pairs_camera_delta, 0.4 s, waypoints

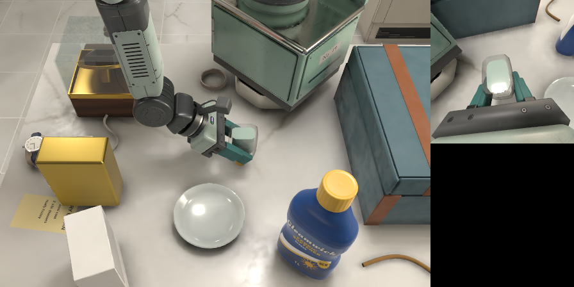R 59 8 843, 76 38 52, 0 80 -59, 44. Camera 738, 1 -59 -81

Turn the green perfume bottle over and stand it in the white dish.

position x=-3 y=-5 z=-7 rotation rx=+0.3 ry=-3.9 rz=+3.5 grip=-9
